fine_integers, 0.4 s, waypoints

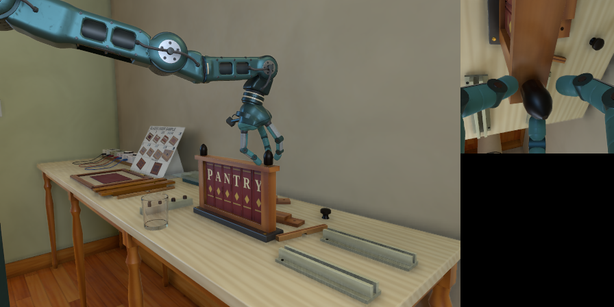R 609 303 241, 32 16 -94, 86 36 35, 44, tips 0 -30 152, 26 15 152, -26 15 152. Base. Camera 600 -591 364, -11 99 -13, 99 11 -2
60911,30349,24064,16131,24384,4626,4350,0,-3024,15212,2591,1496,15216,-2597,1500,15211,0,0,0

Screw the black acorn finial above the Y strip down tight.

61016,30362,24107,2368,29878,4297,4330,0,-3108,15208,2556,1533,15221,-2631,1462,15206,17,0,1
